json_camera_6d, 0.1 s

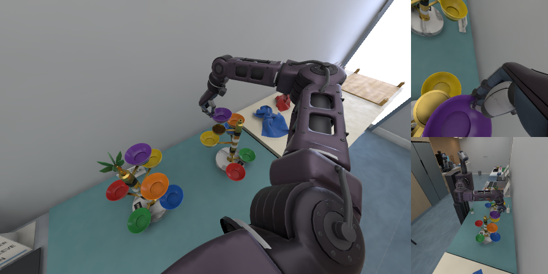R 24 -99 601, 32 66 68, -93 9 35, 0, tips 12 33 104, 20 40 105, 5 42 105, -9 36 47, -19 35 43. Base. Head -36 49. Camera 709, 0 -65 -76
{"arm": {"position": [0.024, -0.099, 0.601], "rotation": [-0.171, 0.747, -0.642, -0.932, 0.089, 0.351], "gripper": 0.000, "thumb": [0.012, 0.033, 0.104], "index": [0.020, 0.040, 0.105], "middle": [0.005, 0.042, 0.105], "ring": [-0.009, 0.036, 0.047], "little": [-0.019, 0.035, 0.043]}, "base": [0.000, 0.000, 0.000], "head": [-0.620, 0.860]}

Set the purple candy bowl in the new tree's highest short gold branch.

{"arm": {"position": [0.024, -0.100, 0.600], "rotation": [-0.171, 0.748, -0.642, -0.932, 0.088, 0.352], "gripper": 0.000, "thumb": [0.020, 0.067, 0.084], "index": [0.013, 0.021, 0.094], "middle": [0.003, 0.025, 0.094], "ring": [-0.009, 0.035, 0.047], "little": [-0.018, 0.035, 0.043]}, "base": [0.000, 0.000, 0.000], "head": [-0.619, 0.860]}
